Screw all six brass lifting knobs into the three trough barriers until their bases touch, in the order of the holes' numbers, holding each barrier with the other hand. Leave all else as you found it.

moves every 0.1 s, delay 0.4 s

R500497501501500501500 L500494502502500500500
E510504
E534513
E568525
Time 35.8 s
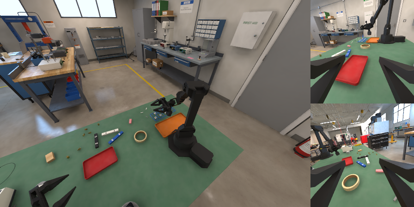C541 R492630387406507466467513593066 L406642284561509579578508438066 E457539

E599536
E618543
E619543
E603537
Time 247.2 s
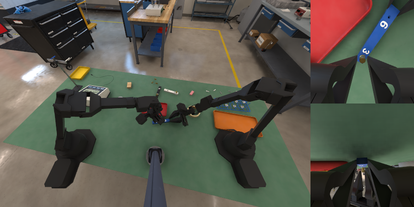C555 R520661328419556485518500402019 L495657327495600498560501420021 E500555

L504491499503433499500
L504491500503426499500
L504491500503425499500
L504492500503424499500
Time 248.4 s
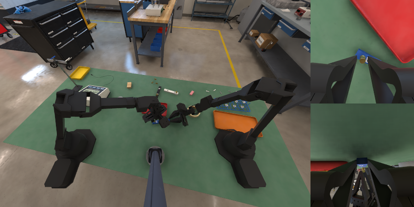C555 R520661328419556485518500402019 L495657327496600498571505570021 E500555

L504492499503423500500
L504492500503423500500
L504492500503423500500
L504492500503424499500
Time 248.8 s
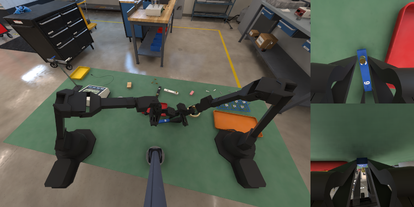C555 R520661328419556485518500402019 L495657327496600498490502600021 E500555

L504492500503424499500
L504492500503424499500
L503492500503424500500
L502492500503423500500
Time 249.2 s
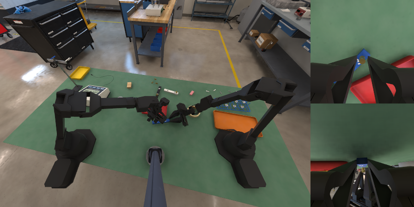C555 R520661328419556485518500402019 L495657326496600497416498554021 E500555

L502492500503423500500
L502492500503423500500
L502492500503424500500
L502492500503428500500
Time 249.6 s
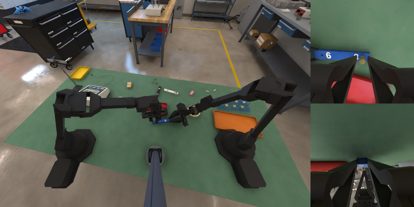C555 R520661328419556485518500402019 L495657326496600497405496469021 E500555

L502492500502449499500
L502492500502472498500
hold
L503491500501497498500
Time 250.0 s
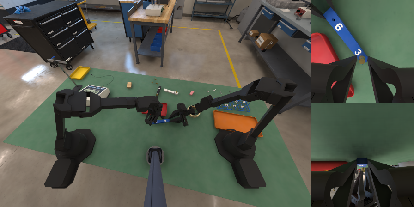C555 R520661328419556485518500402019 L495657326496600497466496406021 E500555

hold
hold
L504490500501500498479
hold
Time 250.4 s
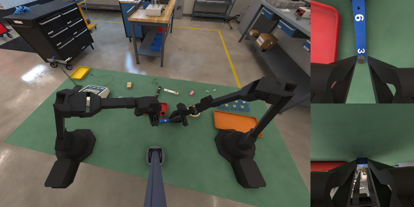C555 R520661328419556485518500402019 L495658326496600497510498401021 E500555

hold
hold
L505490500501504497500
L505490500500525497500
L505490500499549496500
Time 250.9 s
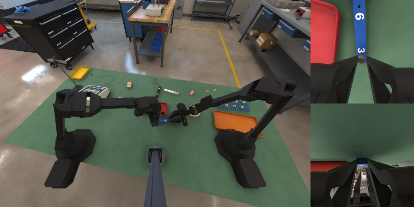C555 R520661328419556485518500402019 L494658326495600497511498401012 E500555

L505490500498567496500
L505490500498574496500
L505490499498576496500
L505490499498577496500
